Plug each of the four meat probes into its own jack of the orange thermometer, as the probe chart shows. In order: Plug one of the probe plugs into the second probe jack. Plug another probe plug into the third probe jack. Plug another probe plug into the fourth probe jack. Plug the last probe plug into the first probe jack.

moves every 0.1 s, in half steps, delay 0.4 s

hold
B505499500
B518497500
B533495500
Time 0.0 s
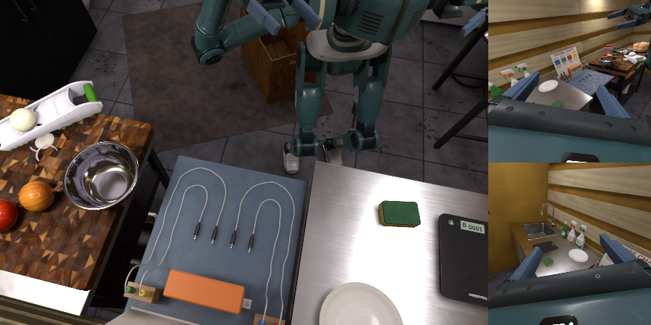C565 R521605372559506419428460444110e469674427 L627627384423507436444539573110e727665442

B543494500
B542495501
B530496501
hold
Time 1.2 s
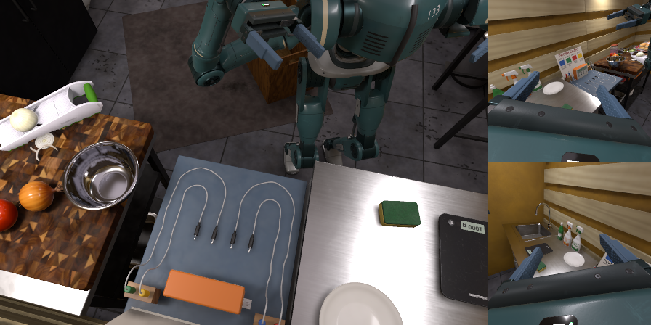C565 R521605352559506420428460444110e469674408 L627627365423507436443539573110e726665423

R482542481508512497460
R464578464516522494460
R455596453519526492460
R453600454522528493468
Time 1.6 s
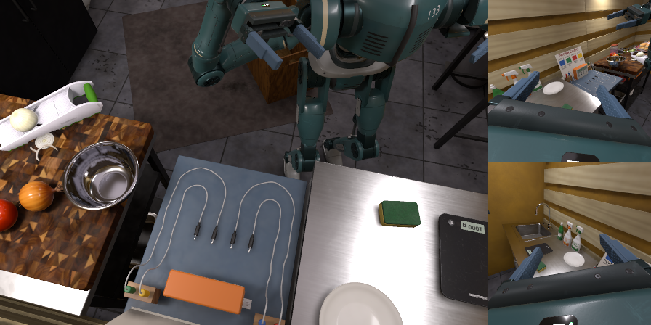C565 R521605352559506419428460444110e469674407 L627627365423507436443539573110e726665423

R454600456522530493500
R454598456520530494500
R454600456520530494500
R454600456522530493500
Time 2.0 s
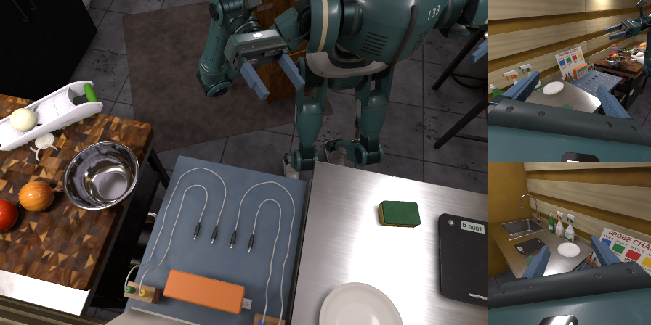C565 R513621344547513412418469452074e473685407 L627627365423508436444539573110e726665423

R454600456522530493500
R452598457519530492500
R453600459519530492500
R453600459521530491500
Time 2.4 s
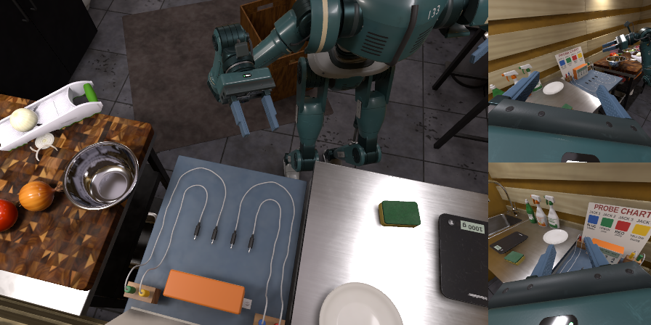C565 R503642335528524407408480467056e479698412 L627627365423507436444539573110e726665423

R453600459521530491500
R453600459521530491500e520520501
R453600459519530492500
R456596459519528492500
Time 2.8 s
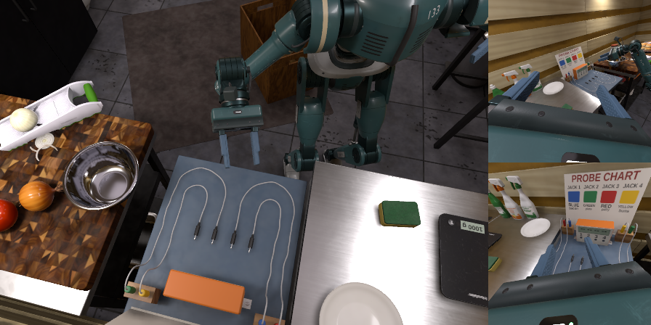C565 R493663325509536407402490486056e484706418 L627627365423507436444539573110e726665423

R462584465521528491500
R468572471519528492500
R477554479512518497500
R484536487
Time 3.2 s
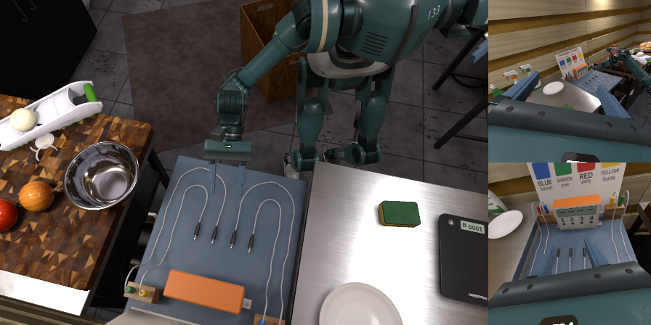C565 R483685316493549413400497507056e488710419 L627627365423507436443539573110e726665423

R493518493
R498506497
hold
hold
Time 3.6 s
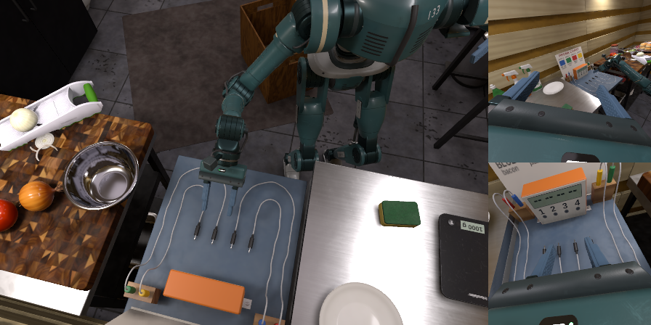C565 R477699310482559421402500522056e490711415 L627627365423507436443539573110e726665423

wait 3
R496530486499500498468
R491562472
R490578466
R491570468e522514493
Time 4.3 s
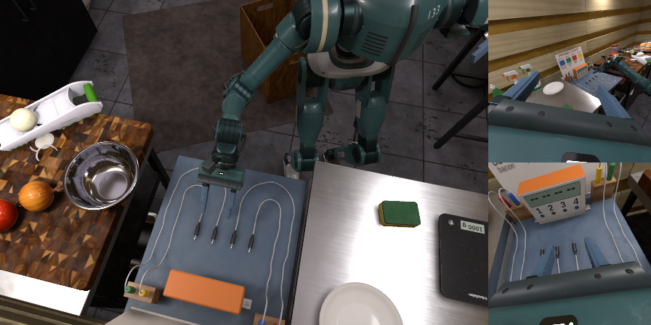C565 R476700310482559421402500522056e491711415 L627627365423507436443539573110e726665423

R493556476e520512494
R497544485e515510497
R498530494
R499518498
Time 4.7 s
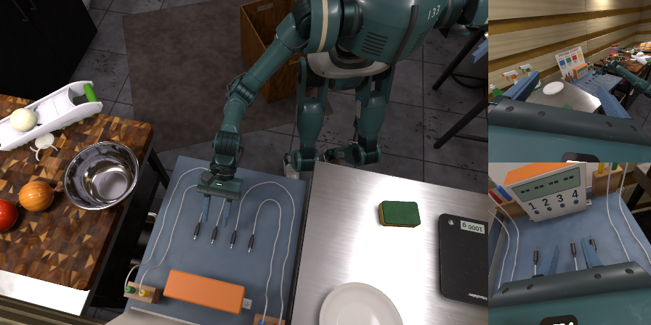C565 R474711305483559421402500522038e493713415 L627627365423508436444539573110e726665423

R500508500
hold
hold
hold
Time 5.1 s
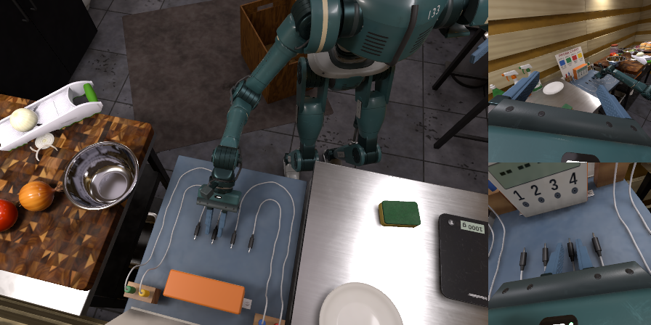C565 R473720301482559421402500522024e496715414 L627627365423507436443539573110e726665423

R500500500500500500476
hold
hold
hold
hold
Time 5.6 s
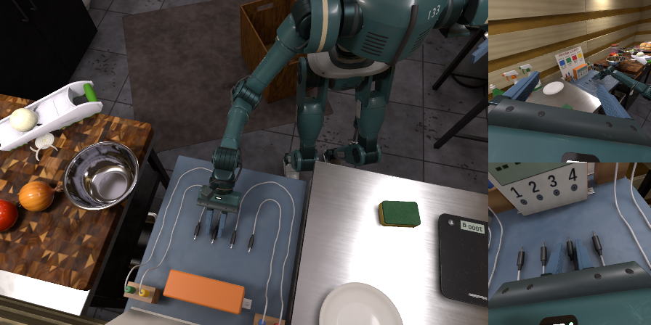C565 R473722301482559421402500522024e496715414 L627627365423507436443539573110e726665423

hold
R501486494
R501460483
R511452462
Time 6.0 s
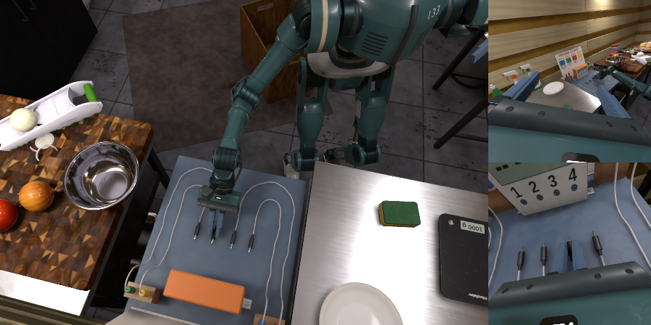C565 R473722301482559421402500522010e496715414 L627627365423507436443539573110e726665423

R525466436
R536484421
R537492418
R526496430
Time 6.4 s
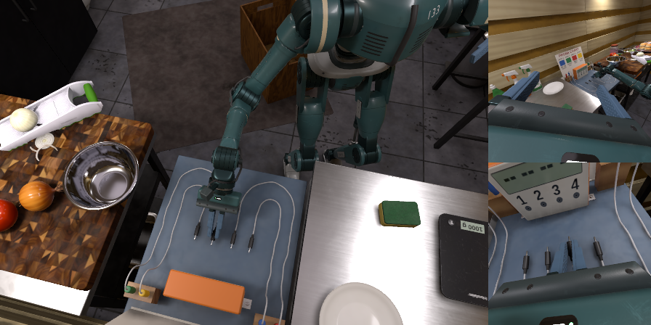C565 R473716299482559421402500522010e496714412 L627627365423507436444539573110e726665423

R510498450e502476460
R501500468e491478479
R497500488
hold
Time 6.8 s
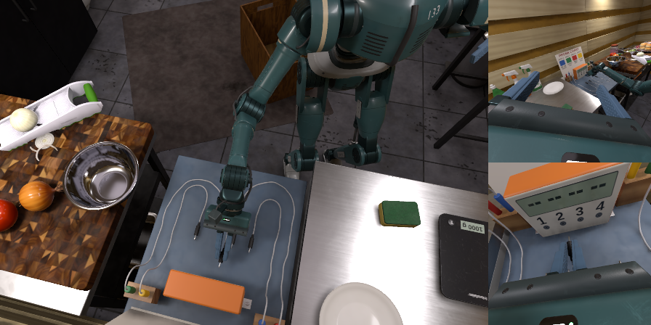C565 R480713283482559421403500522010e499710397 L627627365423507436443539573110e726665423

R500500500
hold
hold
hold
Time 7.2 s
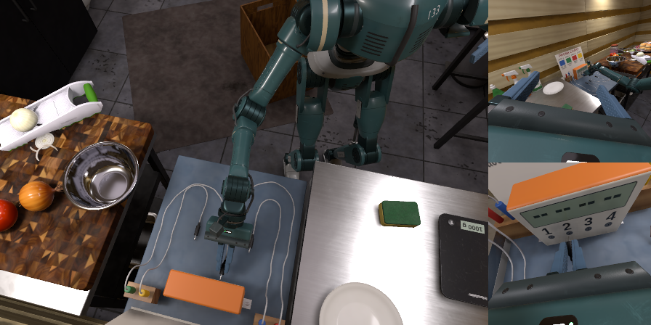C565 R480713277482559421403500522010e499705391 L627627365423507436443539573110e726665423

hold
R497500495
R494498492
R494498487
R496500486
R498500482
R498500479e496484486
R498500475498498501500e493480486
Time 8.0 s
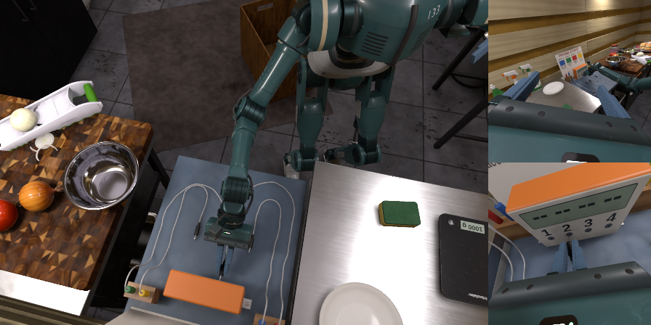C565 R479713276482559421403500522010e499705390 L627627365423507436443539573110e726665423

R496498476e493482486
R497498478e498488489
hold
hold
